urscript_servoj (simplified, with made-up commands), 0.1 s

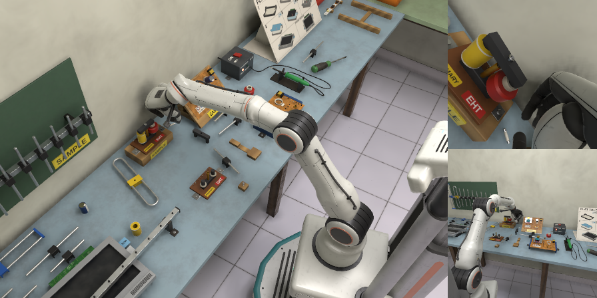R joints 18 34 70 -29 47 -16, 779 -280 51, -10 -32 -94, 98 -18 -4, 12, tips 25 42 155, 25 91 157, 9 61 105, -14 57 94, -31 56 85. Torso joints 270. Base. Camera 248 737 1257, 18 -60 -78, -96 -29 1
servoj([0.3089, 0.5966, 1.2132, -0.5133, 0.8134, -0.2864])
rq_move(232)
set_thumb([0.025, 0.042, 0.155])
set_index([0.025, 0.091, 0.157])
set_middle([0.009, 0.061, 0.105])
set_ring([-0.014, 0.057, 0.094])
set_little([-0.031, 0.056, 0.085])
set_torso([0.270])
set_base([0.000, 0.000, 0.0000])

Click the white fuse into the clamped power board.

servoj([0.3135, 0.5977, 1.2338, -0.5099, 0.7876, -0.2753])
set_thumb([0.025, 0.043, 0.155])
set_index([0.024, 0.091, 0.157])
set_little([-0.030, 0.056, 0.085])
